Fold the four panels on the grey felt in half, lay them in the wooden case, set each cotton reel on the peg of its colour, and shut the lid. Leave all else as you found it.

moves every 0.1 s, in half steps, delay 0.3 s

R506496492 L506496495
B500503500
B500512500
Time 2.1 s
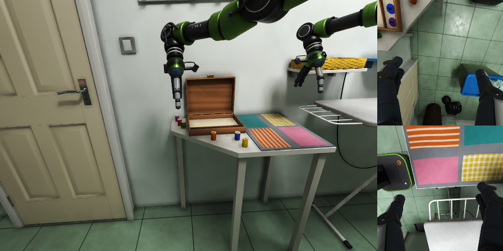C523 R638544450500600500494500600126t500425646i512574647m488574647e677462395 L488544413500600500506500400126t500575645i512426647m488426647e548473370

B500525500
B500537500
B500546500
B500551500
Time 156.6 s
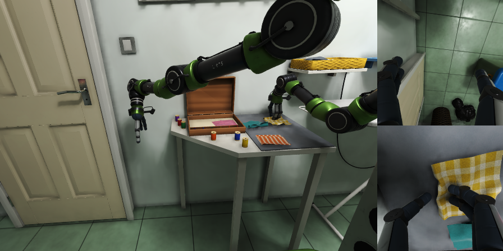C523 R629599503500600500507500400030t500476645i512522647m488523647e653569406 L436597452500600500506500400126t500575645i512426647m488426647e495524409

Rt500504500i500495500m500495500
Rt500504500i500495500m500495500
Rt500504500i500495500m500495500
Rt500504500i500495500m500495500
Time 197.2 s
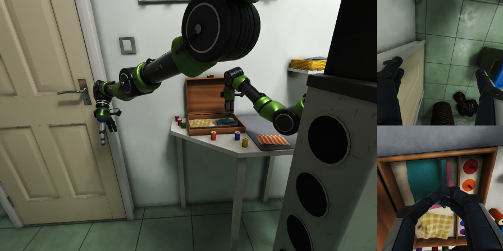C523 R554588488500600500505500400000t500493645i512507647m488507647e597565401 L395597450500600500506500400126t500575645i512426647m488426647e454524407

Ri500481489
Rt500515491i500487493m500487493
Rt500507496i500493496m500493496
Rt500501499i500498499m500498499
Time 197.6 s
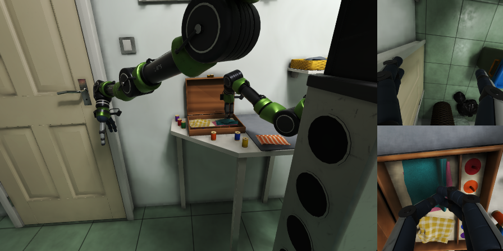C523 R554591487500600500505500400000t500500642i512502645m488502645e597566400 L395597450500600500506500400126t500575645i512426647m488426647e454524407

R503500496t500495502i500503501m500502501
R503500494m500502501
R503502492
R503504490
R502508488
R502508486
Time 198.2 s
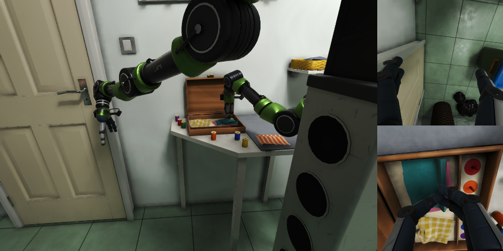C523 R554591487500600500505500400000t500497643i512504646m488504645e597566400 L395597450500600500506500400126t500575645i512426647m488426647e454524407

R502508486
R502508486
R502510488
R502512488
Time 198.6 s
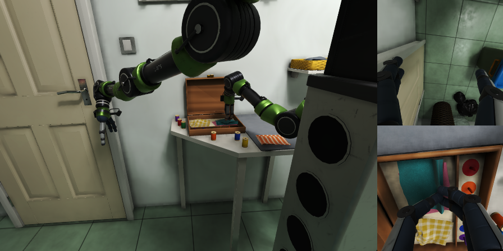C523 R554593485500600500505500400000t500497643i512504646m488504646e598567399 L395597450500600500506500400126t500575645i512426647m488426647e454524407

R503512490
R503512490
R503512492
R501512492
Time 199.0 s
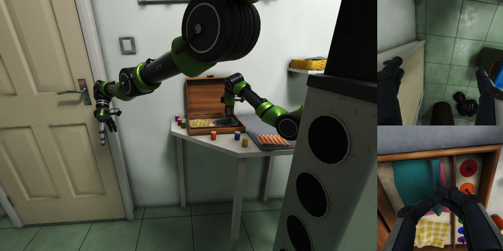C523 R554594484500600500505500400000t500497643i512504646m488504646e598569397 L395597450500600500506500400126t500575645i512426647m488426647e454524407

R501512494
R501514494
R503512496t500501499i500498499m500498499
R503510496t500512493i500490495m500489495
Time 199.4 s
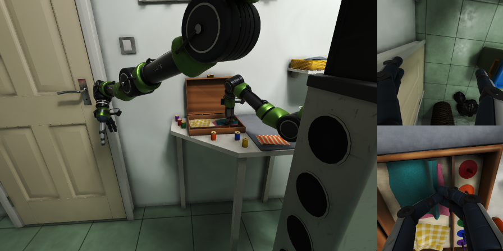C523 R555597483500600500505500400000t500497643i512504646m488504646e599570396 L395597450500600500506500400126t500575645i512426647m488426647e454524407

Rt500521486i500482490m500481490
Rt500522486i500481489m500481489
Rt500520487
hold
